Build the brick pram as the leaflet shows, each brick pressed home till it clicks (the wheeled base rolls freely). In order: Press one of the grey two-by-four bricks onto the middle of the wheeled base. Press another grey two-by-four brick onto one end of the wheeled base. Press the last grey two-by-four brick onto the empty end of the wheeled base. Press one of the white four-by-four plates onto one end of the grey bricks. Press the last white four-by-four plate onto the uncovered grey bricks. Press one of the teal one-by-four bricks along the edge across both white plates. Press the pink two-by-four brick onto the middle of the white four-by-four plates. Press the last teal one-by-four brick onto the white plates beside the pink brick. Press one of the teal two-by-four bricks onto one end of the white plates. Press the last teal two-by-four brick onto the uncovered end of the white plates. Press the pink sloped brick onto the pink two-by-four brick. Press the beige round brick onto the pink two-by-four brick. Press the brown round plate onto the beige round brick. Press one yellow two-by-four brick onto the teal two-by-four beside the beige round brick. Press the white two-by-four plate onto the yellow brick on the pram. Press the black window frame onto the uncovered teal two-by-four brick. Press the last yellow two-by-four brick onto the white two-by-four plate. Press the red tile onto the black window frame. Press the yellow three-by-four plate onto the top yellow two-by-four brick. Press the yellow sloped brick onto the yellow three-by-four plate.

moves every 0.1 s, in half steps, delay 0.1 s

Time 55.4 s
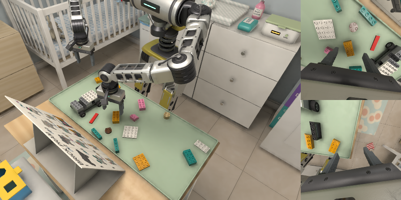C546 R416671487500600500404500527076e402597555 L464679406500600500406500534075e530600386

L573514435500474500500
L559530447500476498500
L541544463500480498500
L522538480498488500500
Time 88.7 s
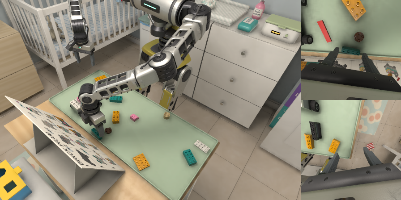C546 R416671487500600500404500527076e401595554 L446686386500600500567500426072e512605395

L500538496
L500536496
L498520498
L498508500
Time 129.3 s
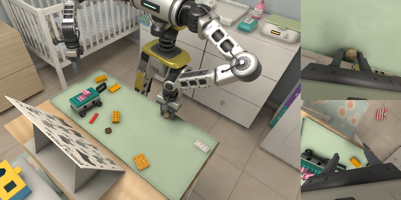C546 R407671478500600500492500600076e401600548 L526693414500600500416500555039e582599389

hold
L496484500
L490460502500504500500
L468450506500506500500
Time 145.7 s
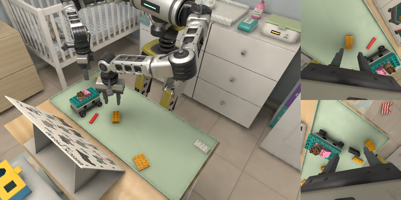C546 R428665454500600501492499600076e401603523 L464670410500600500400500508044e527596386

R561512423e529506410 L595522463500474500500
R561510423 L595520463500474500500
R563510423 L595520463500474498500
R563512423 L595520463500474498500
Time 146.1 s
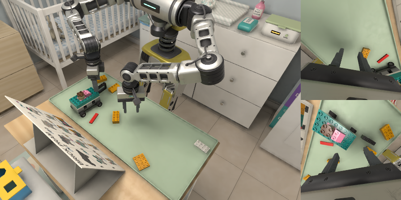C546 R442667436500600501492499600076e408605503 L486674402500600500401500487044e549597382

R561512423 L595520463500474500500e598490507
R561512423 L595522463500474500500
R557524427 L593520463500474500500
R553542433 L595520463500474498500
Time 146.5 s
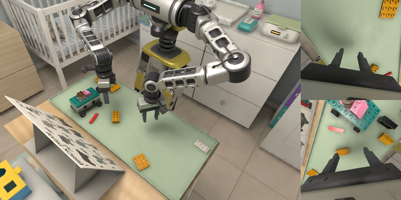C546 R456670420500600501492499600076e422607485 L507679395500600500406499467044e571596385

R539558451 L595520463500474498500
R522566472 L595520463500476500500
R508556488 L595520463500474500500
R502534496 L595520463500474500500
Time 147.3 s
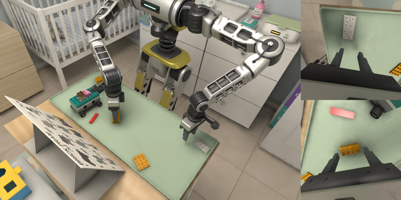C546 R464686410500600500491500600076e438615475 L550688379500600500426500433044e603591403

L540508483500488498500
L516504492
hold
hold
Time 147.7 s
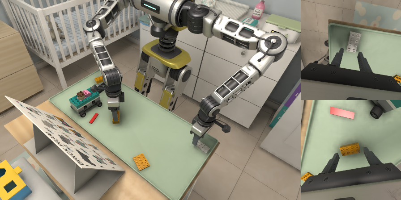C546 R464686410500600500491500600076e438615475 L557689377500600500431500428044e606590406

R500502500
R498520498
R498538496
R500534496
R500520498
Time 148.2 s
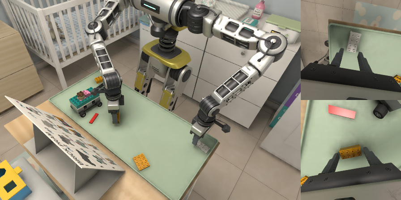C546 R464691410500600500492500600076e440617475 L557689377500600500431500428044e606590406

R500510500
hold
hold
hold
R500500500500500500477
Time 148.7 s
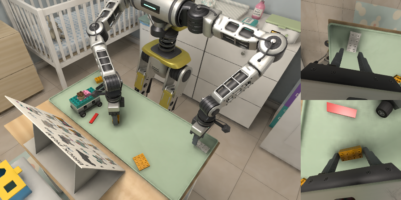C546 R464693410500600500491500600076e441618475 L557689377500600500431500428044e606590406

hold
hold
hold
R498484500500496500500
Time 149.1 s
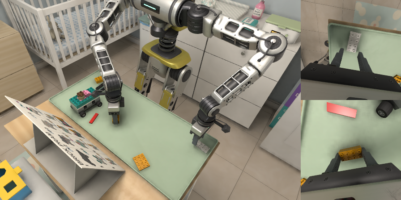C546 R464693410500600500492500600063e441618475 L557689377500600500431500428044e606590406

R496458500500490500500
R486436504500482500500
R470422508500474500500
R448424511500470498500
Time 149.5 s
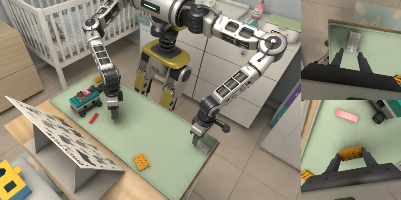C546 R462683410500600500481500598063e437614475 L557689377500600500431500428044e606590406

R430436515500470498500
R420446519502470500500
R416452519502470500500
R414456519500470500500
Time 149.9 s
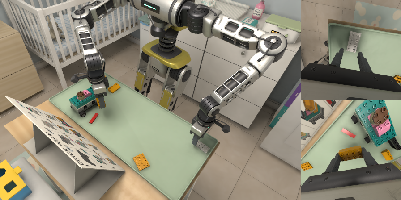C546 R445669413500600500459500591063e425605481 L557689377500600500431500428044e606590406

R412458519500468500500
R414460519500468500500
R414460519500470500500
R426478515500472502500
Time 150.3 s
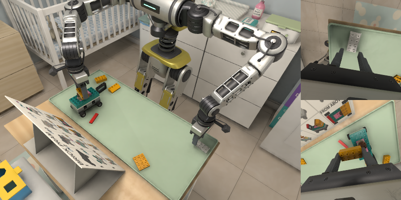C546 R426659417501600500438501578063e417599488 L557689377500600500431500428044e606590406

R452510509500478502500
R476530506500486500500
R490528502500494500500
R498520500
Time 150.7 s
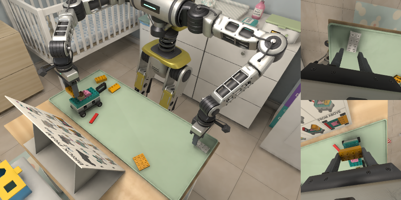C546 R416661419500600500427500569063e415599490 L557689377500600500431500428044e606590406

R502514500
R500510500
R500506500
hold
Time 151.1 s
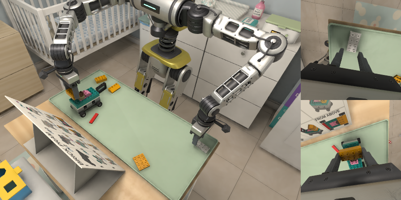C546 R416664419500600500427500569063e415600490 L557689377500600500431500428044e606590406

R500502500
hold
hold
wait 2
R500506500
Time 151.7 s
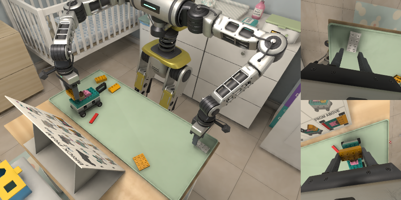C546 R416665419500600500427500569063e415601490 L557689377500600500431500428044e606590406

R500516500
R500526500
R500530500
R502524500
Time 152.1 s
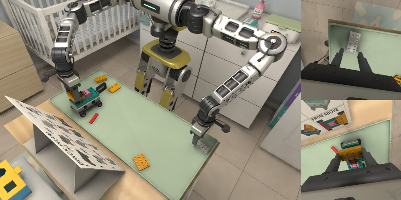C546 R416669419500600500427500569063e416602490 L557689377500600500431500428044e606590406

R502516502
R500510502
R500508502
R500506500
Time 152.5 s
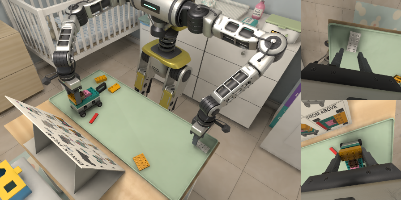C546 R417672419500600500427500569063e416604490 L557689377500600500431500428044e606590406

R500508500
R500512500
R502518500
R502528502 L500500500
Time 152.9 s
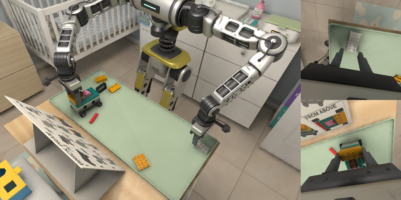C546 R416673419500600500428500569063e416605490 L557689377500600500431500428044e606590406

R502536502
R502540502
R502536504
hold
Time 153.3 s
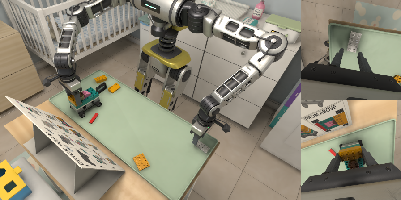C546 R416674418499600498428500569063e417605490 L558689377500600500431500428044e606590406

R504534506
R504524506
R506512506
R504506504
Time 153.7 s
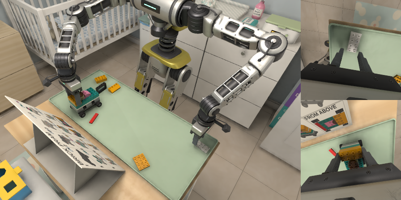C546 R416674419499600499427500569063e417605490 L558689377500600500431500428044e606590406

R502502502
R502500502
hold
R500500500
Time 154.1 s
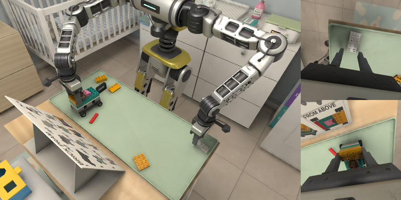C546 R417674419500600500427500569063e416605490 L557689377500600500431500428044e606590406

hold
hold
R500500500500500500513
hold
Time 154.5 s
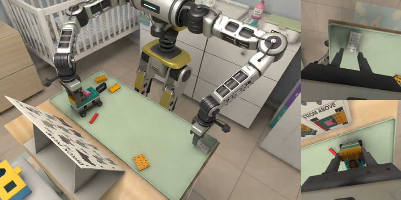C546 R417674419500600500427500569063e416605490 L557689377500600500431500428044e606590406

hold
hold
hold
R500482500500502500500
R502454502500506500500
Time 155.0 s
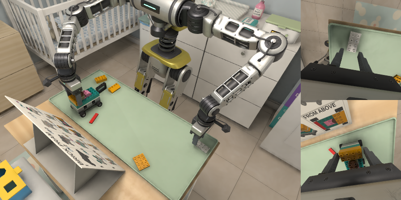C546 R417674419500600500428500569076e416605490 L557689377500600500431500428044e606590406

R510446518500516500500
R523458542500528500500
R535478559500536498500
R541496569500538498500
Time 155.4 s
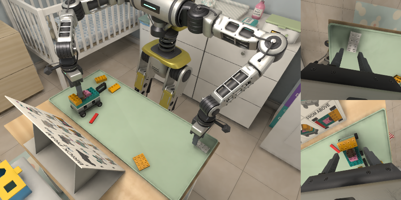C546 R420664425499600499439500580076e412601495 L557689377500600500431500428044e606590406

R543508573502538500500
R543512573502538500500
R543512573500538498500
R543512573500538498500
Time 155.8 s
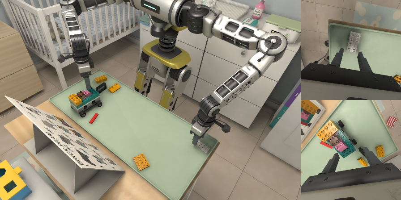C546 R429665441499600499465500594076e405601507 L557689377500600500431500428044e606590406

R543510573502538500500
R543510573502538500500
R535516561500532498500
R523524542500526498500
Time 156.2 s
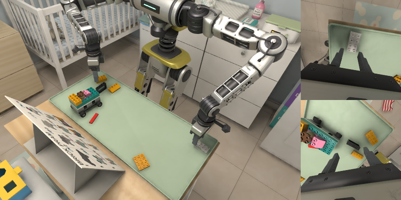C546 R438668458500600500493500600076e402604519 L557689377500600500431500428044e606590406

R514522522502518500500
hold
hold
R500500500
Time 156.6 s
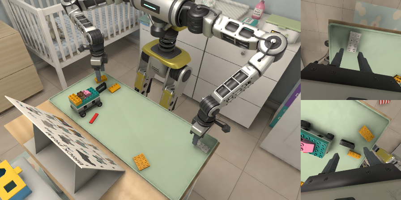C546 R440671462500600500503500600076e402607522 L557689377500600500431500428044e606590406

hold
L500510500
L500524498
L500526496
L500518498
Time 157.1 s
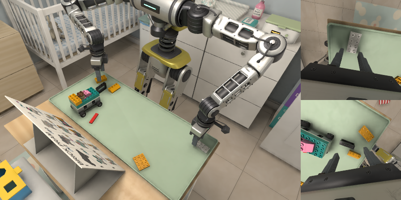C546 R440671462500600500503500600076e402607522 L557692377500600500431500428044e605590405

L500510500
hold
hold
L500500500500500500477
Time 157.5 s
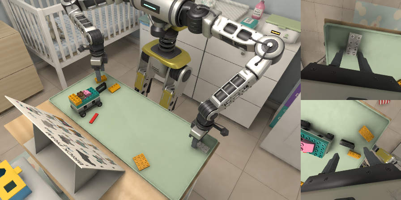C546 R440671462500600500503500600076e402607522 L557694376500600500431500428044e603591403

hold
hold
hold
hold
L498488502500504500500
